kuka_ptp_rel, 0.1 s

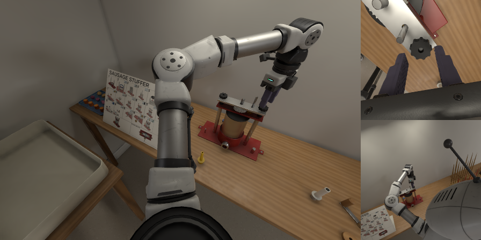R joints -10 114 86 83 66 96 -110, 692 -315 279, 0 0 -100, 58 -82 0, 39. Torso joints 600. Base. Camera 251 1 615, 71 1 -70, 1 -100 0

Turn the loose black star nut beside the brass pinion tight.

PTP_REL {A1 -0.18, A2 0.49, A3 0.32, A4 0.30, A5 -0.44, A6 -0.68, A7 -11.55}
